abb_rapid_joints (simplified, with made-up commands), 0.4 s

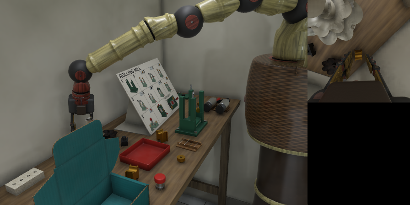R joints -40 78 21 17 -11 57 -89, 720 524 46, 20 -4 -98, 70 71 11, 46. Torso joints 386. Camera -4 1128 490, 50 -80 -33, -85 -52 -5
MoveAbsJ [-40.0,77.8,21.4,16.9,-10.8,56.6,-89.3], v10, fine, tool0;
g_MoveTo 45.8;
Set_torso [386.4];

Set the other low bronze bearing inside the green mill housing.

MoveAbsJ [-40.0,80.5,17.7,19.0,-10.9,55.2,-89.0], v50, fine, tool0;
Set_torso [382.8];
